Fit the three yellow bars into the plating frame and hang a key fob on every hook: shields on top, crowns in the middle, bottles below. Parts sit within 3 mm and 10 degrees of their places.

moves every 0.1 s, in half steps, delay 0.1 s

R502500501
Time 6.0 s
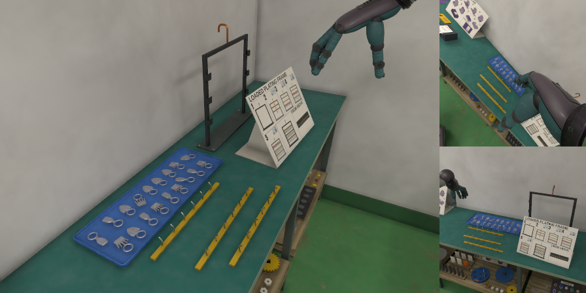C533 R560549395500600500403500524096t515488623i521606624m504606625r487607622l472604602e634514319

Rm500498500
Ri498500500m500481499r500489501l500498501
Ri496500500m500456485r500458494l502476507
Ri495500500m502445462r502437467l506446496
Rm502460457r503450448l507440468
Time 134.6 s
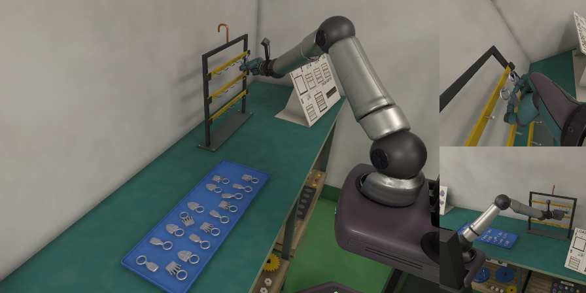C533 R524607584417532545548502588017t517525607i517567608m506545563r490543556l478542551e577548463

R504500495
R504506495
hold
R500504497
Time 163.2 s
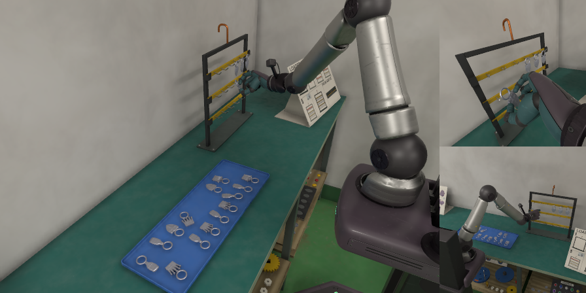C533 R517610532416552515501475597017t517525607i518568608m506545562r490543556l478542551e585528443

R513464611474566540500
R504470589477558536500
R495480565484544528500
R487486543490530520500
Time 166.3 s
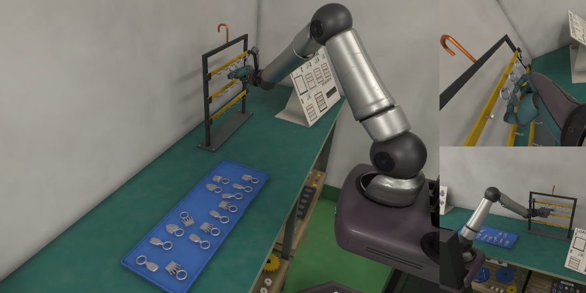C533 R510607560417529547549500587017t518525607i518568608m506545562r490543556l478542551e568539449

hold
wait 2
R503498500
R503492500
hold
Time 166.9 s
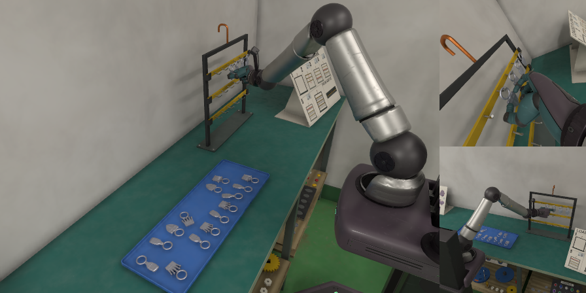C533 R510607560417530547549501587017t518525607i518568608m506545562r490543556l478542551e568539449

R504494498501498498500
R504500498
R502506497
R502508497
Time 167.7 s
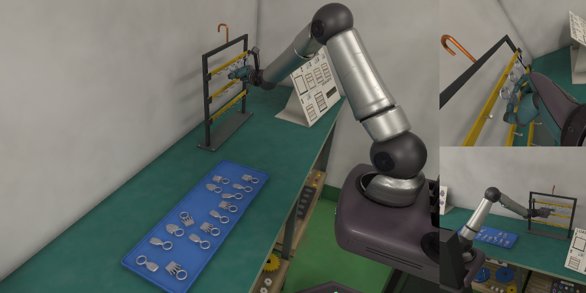C533 R511607560416530546548500588017t518525607i518568608m506545562r490543556l478542551e568539449

hold
R501498498500500500500
hold
hold
hold
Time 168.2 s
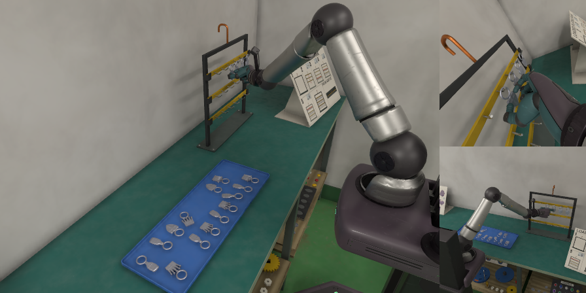C533 R511607560416530546548500588017t518525607i518568608m506545562r490543556l478542551e568539449

Rt501507497i501493497
Rt500501500i500499500
Rt500498500i500502500
Rt499496500i499504500
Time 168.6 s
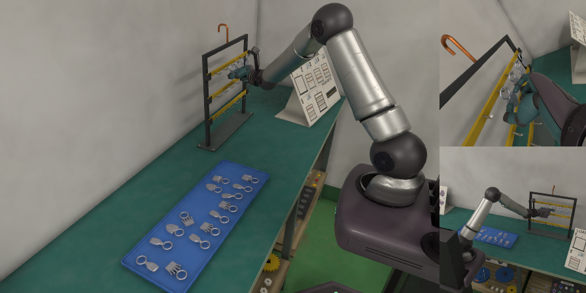C533 R511607560416530546548500588017t518525607i518568608m506545562r490543556l478542551e568539449

Rm500500501
Rt499498500m500499505r500498504l500500503
Rt499500499i500501500m500499506r500499504l500499504
Rm500500506r500498507l501497506
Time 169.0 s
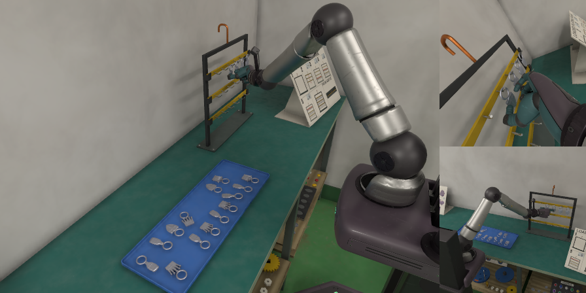C533 R511608560416530546548500588022t517521607i517571608m506544566r490541558l478542553e568539449

Rm500500506l501499503
Rm500499505r500499505
Rm500499504r500500502l500500502
Rr500500502
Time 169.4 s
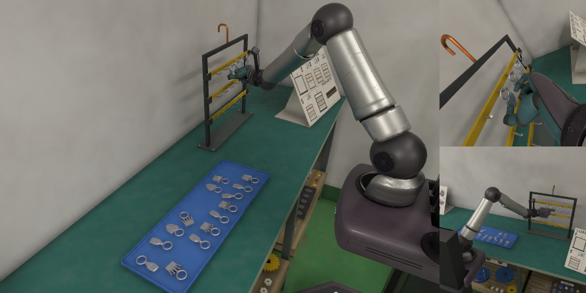C533 R511608560416530546548500588021t517521606i517572608m506543573r490540565l478541557e568539449

hold
R509500495
R516502489t500499500i500502500
R525504481502496497500l501499501
R528504474506488492500
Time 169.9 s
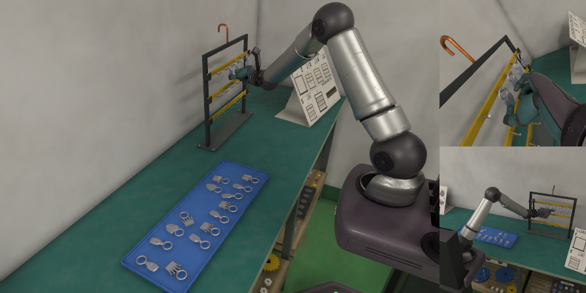C533 R512608559416530546548500588022t517521606i517573608m506543574r490540566l478540559e569538449

R528508464515476484500
R525512451521462476500
R516520437527450468500
R509528426534440463500
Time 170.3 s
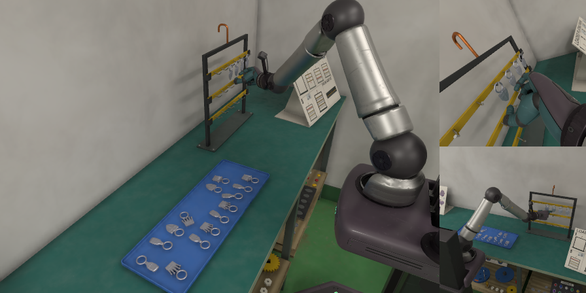C533 R516610553414535537535488593023t517521606i517574608m506543574r490540566l479539559e575536450

R500532419535436461500
R492536413536434460500
R485540408537434463500
R484544404537432463500
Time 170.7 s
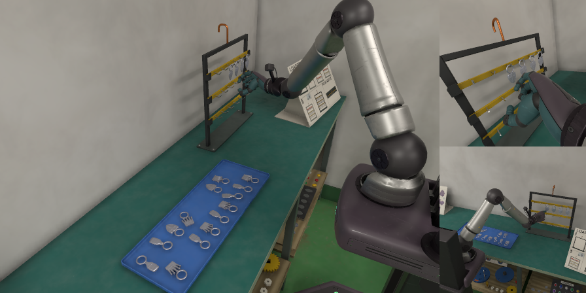C533 R516616539414549515497465594023t517521606i517574608m506543574r490540566l479539559e581536452

R477548399537432463500
R474550396537432463500
R468554391537430465500
R465556389536430467500
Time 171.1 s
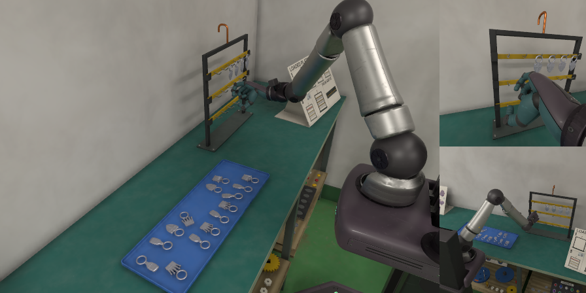C533 R512624523425566496455453576023t517521606i517574608m506543574r490540566l479539559e581536453

R460560388536430467500
R457560386536430470500
R454562386536428470500
R454564386535428471500
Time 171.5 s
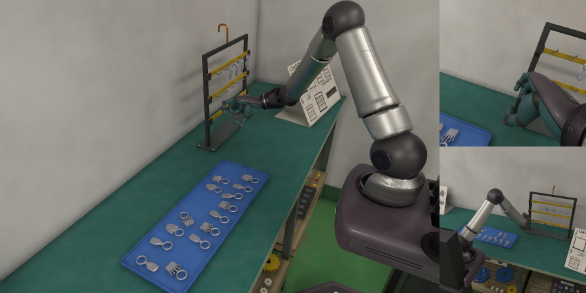C533 R506634504442580485423452541023t517521606i517574608m506543574r490540566l479539559e576538453

R453564388534426473500
R452564389532426475500
R451564394531426473500
R453564398531426473500
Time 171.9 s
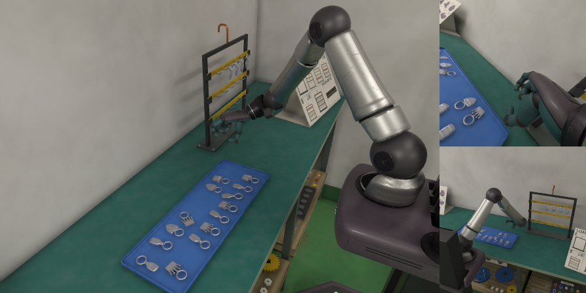C533 R500644488460590481409460503023t517521606i517574608m506543574r490540566l479539559e568540451

R454564403531426476500
R454564406530426478500
R456564413530426478500
R460564418527428478500
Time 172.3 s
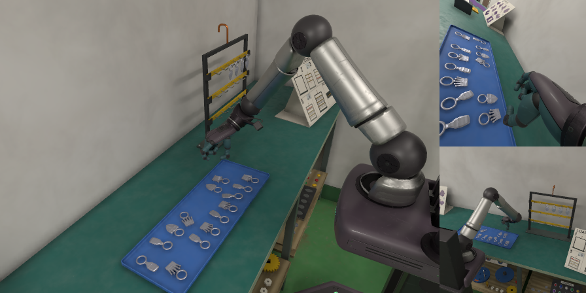C533 R492657470483598487414478453023t517521606i517574608m506543574r490540566l479539559e556545447

R466560430526432480500
R471554442521440483500
R479546461515456487500
R487540475509472492500
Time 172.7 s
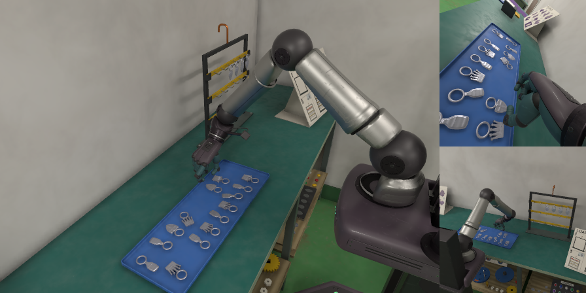C533 R486667459497600497437496423023t517521606i517574608m506543574r490540566l479539559e544551440

R495528486
hold
hold
hold
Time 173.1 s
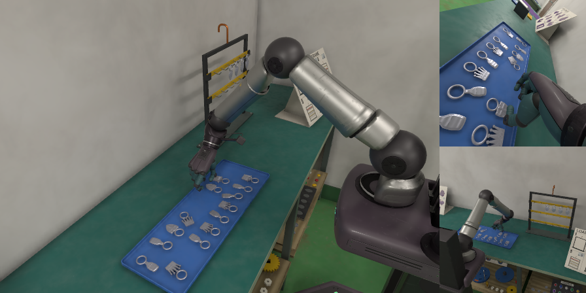C533 R485671457500600499443500418023t517521606i517574608m506543574r490540566l479539559e539556439

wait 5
R502498501
hold
hold
hold
R512506494
R521512486
R532520479
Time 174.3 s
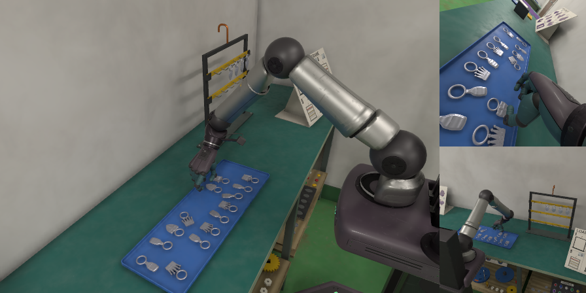C533 R486672457500600499443500418023t517521606i517574608m506543574r490540566l479539559e539556439

R533524477
R529526482
R520524488
R512520494
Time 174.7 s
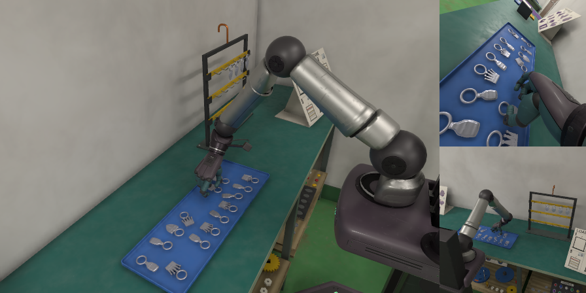C533 R491676453500600499443499418023t517521606i517574608m506543574r490540566l479539559e540555439

R505514496
R501508496
R496504492
R493504487
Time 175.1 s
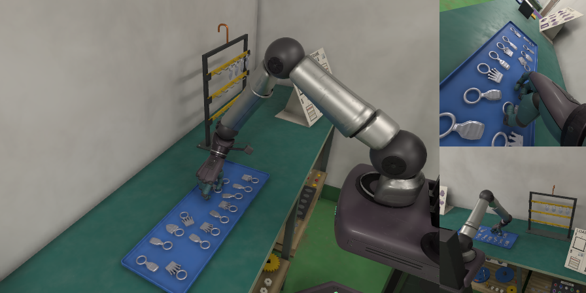C533 R491678453500600499443500418023t517521606i517574608m506543574r490540566l479539559e539556439

R491502483i499500500
R489502481
R489500481
R491500485t499500500
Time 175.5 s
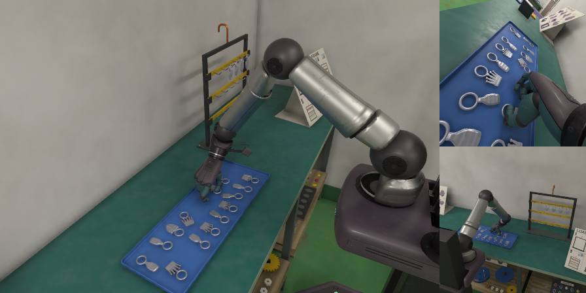C533 R490678450500600500443500418023t517520606i516574608m506543574r490540566l479539559e538556438

hold
R499494494
R501488498
R503478500
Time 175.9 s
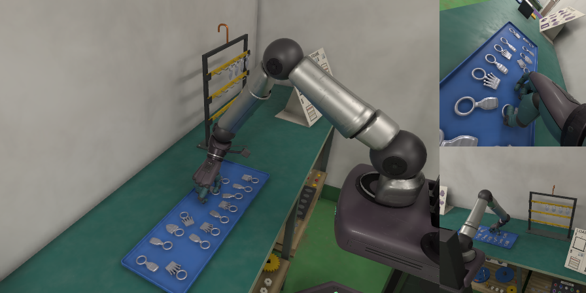C533 R489678449500600500443500418023t516520606i516574608m506543574r490540566l479539559e538556437

R503468502
R500450503e517470491
R496428505e522460484
R494396508495500496500e528454481
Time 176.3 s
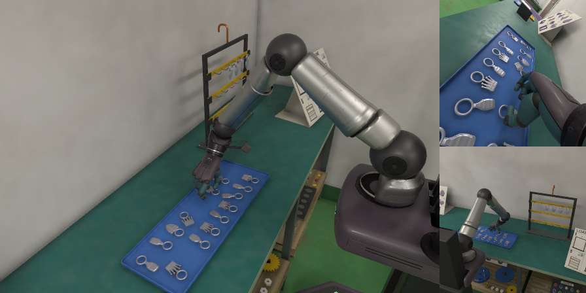C533 R489673449500600499443500418023t516520606i516574608m506543574r490540566l479539559e539553436

R492380514489500494500
R495418529492500501500
R500476543500502510500
R507542543511502519500
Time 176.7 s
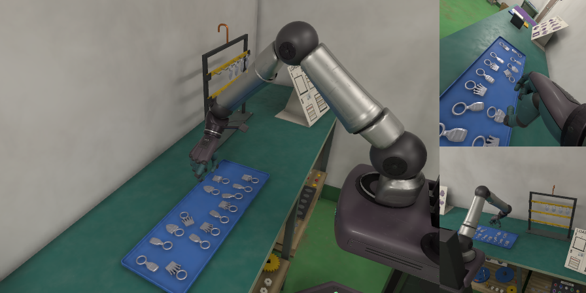C533 R487657452501600496443497418023t516520606i516574608m506543574r490540566l479539559e544546433

R510578533522504524500
R512582520524502521500
R510564510521502516500
R506538505
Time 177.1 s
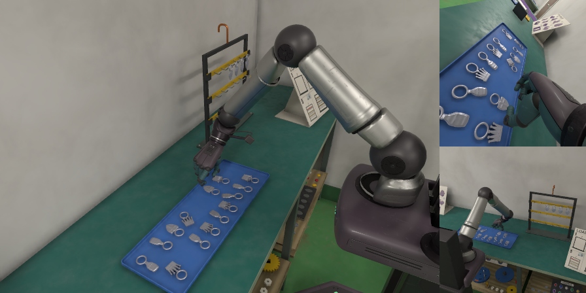C533 R488668458489599506442498418023t516520606i516574608m506543574r490540566l479539559e545548438

hold
hold
hold
hold
hold
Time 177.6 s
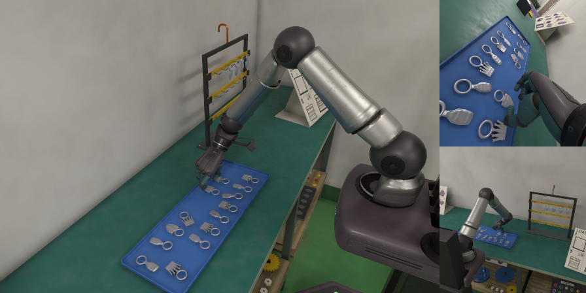C533 R488671458487599510442500418023t516520606i516574608m506543574r490540566l479539559e544550439

hold
R502512501500494500500
R502526501500488500500
R502536501500488500500
R503534500
R503528500
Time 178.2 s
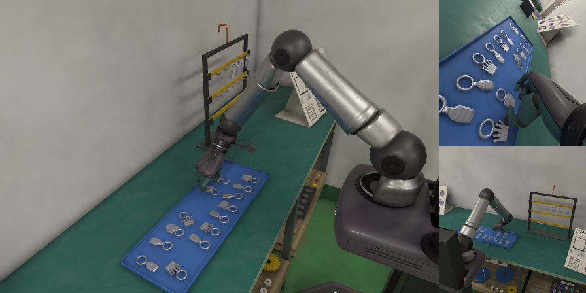C533 R488675458486599509446500416023t516520606i516574608m506543574r490540566l479539559e543553441

R503520500
R502512501
hold
R503504500t501500500
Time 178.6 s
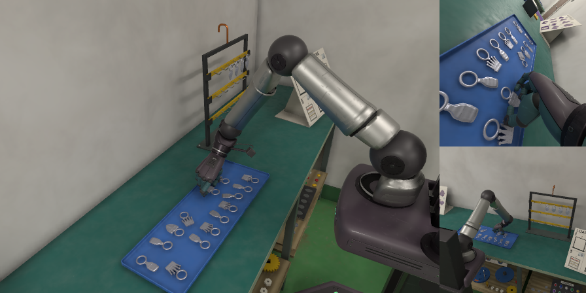C533 R488678458486599509447500415023t516520606i516574607m506543574r490540566l479539559e542555442

Rt501505500i500495500
hold
R503504500
Rt501503500i501496501
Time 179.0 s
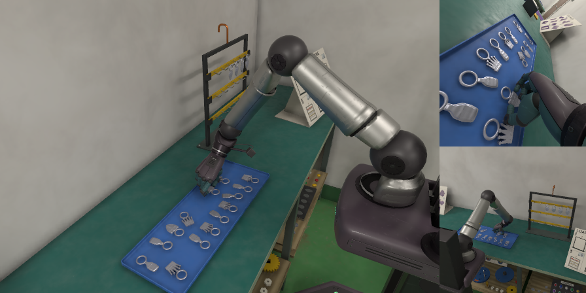C533 R488678458486599509447500415018t516523606i517569607m506543574r490540566l479539559e542555442

Rt501500500i500496501
Rt500500499i500499500
Rt500505498i500496498m500500497r500500497l500501498
Rt501510497i502492497l501500497
Ri502491497m500500497r500500497l501500497
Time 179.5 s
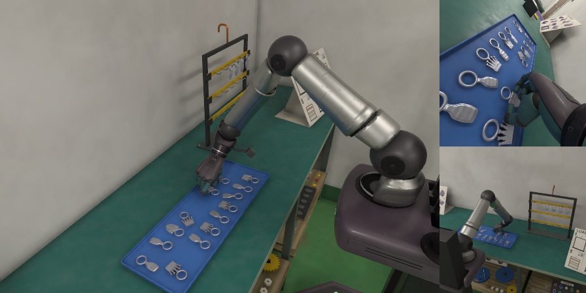C533 R488679458486599509447500415016t516524606i517568607m506543573r490540565l479539558e541555442

R503504500t501511497i502489496m500500497r500500497l501501498
Rm500500497r500500497l501500498
Rm500500497r500500497l500500498
Rm500500497r500500497l500500498
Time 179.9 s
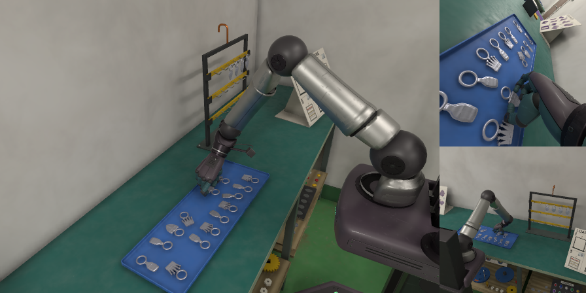C533 R488678458486599509447500415016t517525606i518568607m506543569r490540561l479540555e541555442

hold
Rm500500497r500501497l500501498
hold
hold
R504490501499502502500m500501498r500501499l500501499
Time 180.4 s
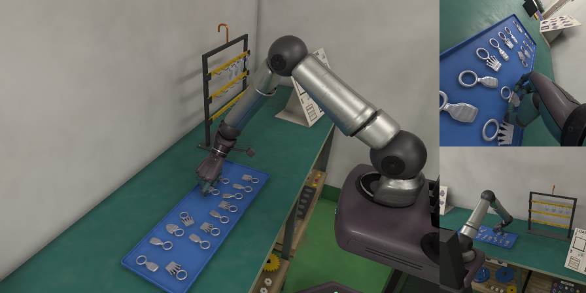C533 R488678458486599509447500415016t517525606i518568607m507543565r490540557l478541552e541555442

R508474506496508505500e519482508
R512452514490524510500e539468518
R516436525483542515500m500501499r500502499
R520426536476560522500
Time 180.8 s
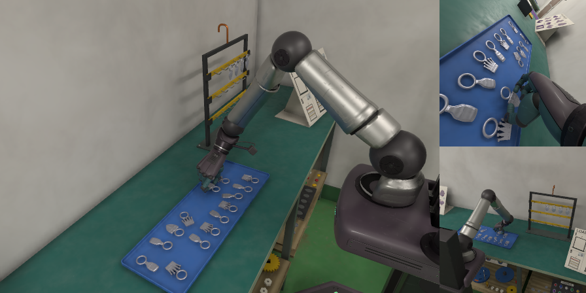C533 R489674460483598507441496419016t517525607i518568607m507544563r490541557l478542551e544553443

R526424545472570524500
R530422553469574527500
R531424555468576528500
R533424559468576528500
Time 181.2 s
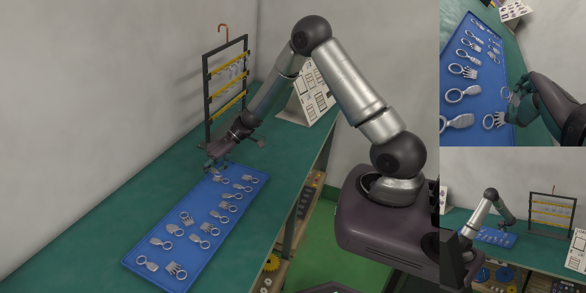C533 R492662467472596500417476450017t517525607i518568607m506545562r490543556l478542551e556545447

R533426561468576528500
R536426568465574529500
R536426571465574529500
R538424575464574530500
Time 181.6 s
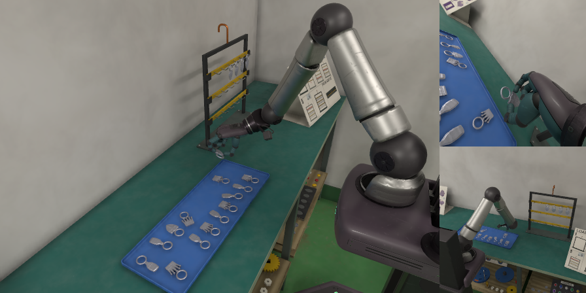C533 R497649477456590498410456494017t517525607i518568607m506545562r490543556l478542551e568539449

R538424578465572531500
R539422583464572533500
R541422587464570533500
R540424592461570533500
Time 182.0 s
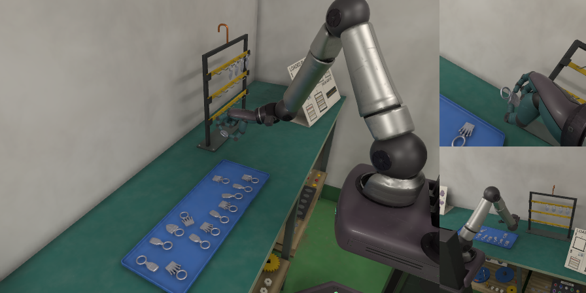C533 R502637490441581501426445539017t517525607i518568607m506545562r490543556l478542551e576534448

R539424593460568535500
R538424598461568538500
R537424599462566539500
R534428603461566541500
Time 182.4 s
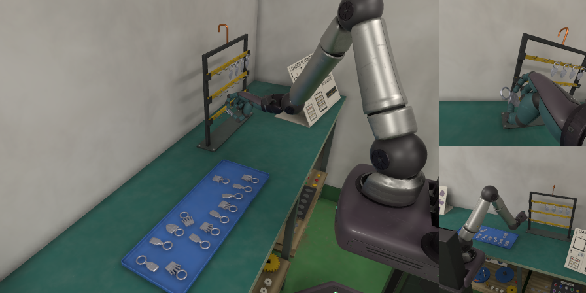C533 R508624506428569510460447574017t517525607i518568607m506545562r490543556l478542551e582530445

R533430601460564542500
R527436599459562547500
R522440598460560548500
R516448593460558548500
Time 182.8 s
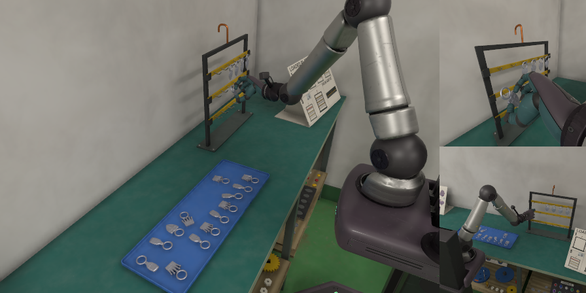C533 R512612524419554523502462592017t517525607i518568607m506545562r490543556l478542551e585528443

R508454587460556548500
R498464574464550546500
R491472561469544540500
R483482545478532528500
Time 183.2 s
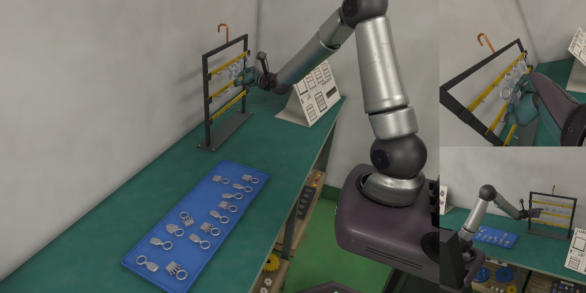C533 R514605539416538539537488592017t517525607i518568607m506545562r490543556l478542551e583528442

R481488531487520517500
R487494517493512509500
R494496508
hold
